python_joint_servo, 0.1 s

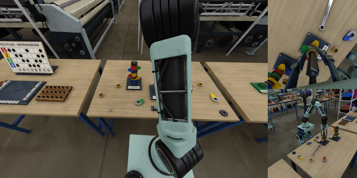R joints -32 30 -49 107 27 56 16, 488 -46 981, -1 0 -100, -70 -71 0, 57. Torso joints 357. Base. Camera -5 139 1487, 62 3 -78, 5 -100 0
arm.servo_j([-0.565, 0.521, -0.849, 1.860, 0.466, 0.979, 0.286])
arm.gripper.move(0.057)
torso.move(0.357)
base.move(0.000, 0.000, 0.000)

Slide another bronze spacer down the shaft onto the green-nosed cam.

arm.servo_j([-0.564, 0.522, -0.847, 1.860, 0.467, 0.978, 0.286])
arm.gripper.move(0.058)
